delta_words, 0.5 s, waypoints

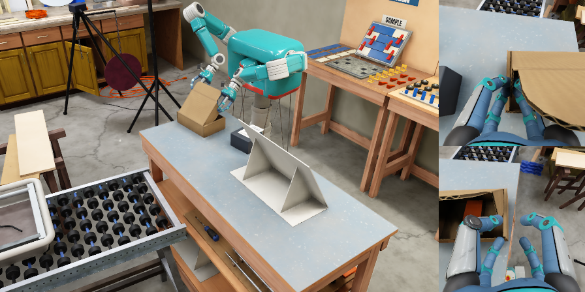R -126 926 2030, -57 64 -52, -11 56 82, 40, tips 0 -27 123, 26 0 123, 0 27 123, -27 0 123. L -2 941 1830, -57 65 -51, -81 -55 20, 2, tips 0 8 123, 8 0 122, 0 -8 124, -7 0 123. Base. Camera 1067, 0 54 84, 100 0 0

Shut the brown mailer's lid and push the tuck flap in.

R left 21 away 19 tipaway 0 close 1t500500500i501500501m500501500r499500500 L down 1 tipaway 0 close 2t499488493i487501492m498518489r517501490 B500500500
